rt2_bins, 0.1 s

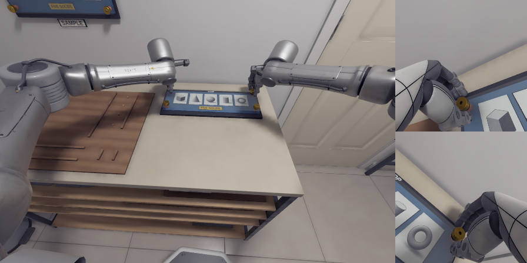R 821 -175 50, 0 -1 -100, 98 17 0, 30, tips 15 27 135, 25 74 135, 6 73 135, -11 43 71. L 804 208 50, 0 -1 -100, -96 -29 0, 30, tips 15 -28 134, 25 -73 136, 6 -74 135, -11 -44 71. Base. Camera 135 8 509, 66 7 -75, 11 -99 0

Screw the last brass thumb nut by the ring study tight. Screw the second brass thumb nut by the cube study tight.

0 129 128 128 128 128 156 180 128 128 128 128 128 128 128 128 128 128 128 128 129 128 128 128 127 161 181 128 128 128 128 128 128 128 128 128 128 128 128 128 128 128
